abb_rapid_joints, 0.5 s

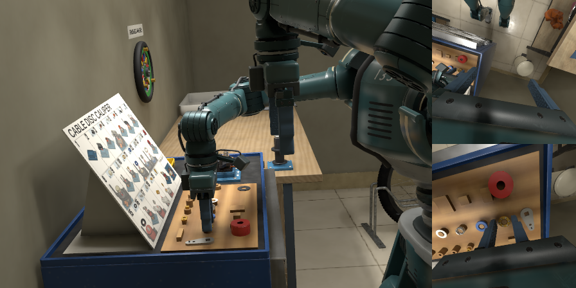R joints 83 19 -87 90 83 -90 75, 464 -34 33, 0 0 -100, 7 100 0, 32. L joints 132 51 -98 120 -55 98 -110, 326 183 263, 0 0 -100, 0 100 0, 110. Torso joints 465. Base. Camera 419 953 466, 1 -97 -26, -100 1 -8
T_ROB_R: MoveAbsJ [82.6,18.9,-87.5,90.1,83.0,-90.4,75.2], vmax, fine, tool0;
T_ROB_R: g_MoveTo 31.7;
T_ROB_L: MoveAbsJ [131.6,50.6,-98.0,120.3,-55.1,97.8,-109.7], vmax, fine, tool0;
T_ROB_L: g_MoveTo 110.0;
Set_torso [465.2];
Set_base [0.0,0.0,0.0];

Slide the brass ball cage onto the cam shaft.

T_ROB_R: g_MoveTo 0.0;
